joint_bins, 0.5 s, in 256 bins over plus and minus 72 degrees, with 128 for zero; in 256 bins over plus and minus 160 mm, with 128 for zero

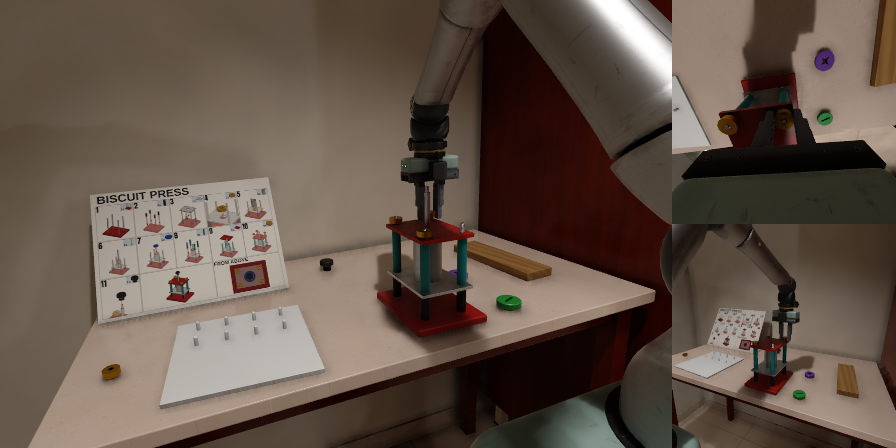R joints -10 33 -24 91 15 59 166, 591 -67 193, 1 0 -100, -8 -100 0, 26. Torso joints 517. Base. Camera -114 386 387, 92 -31 -24, -34 -94 -6

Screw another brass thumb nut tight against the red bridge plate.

128 128 128 128 128 128 128 96 128 128 128 128
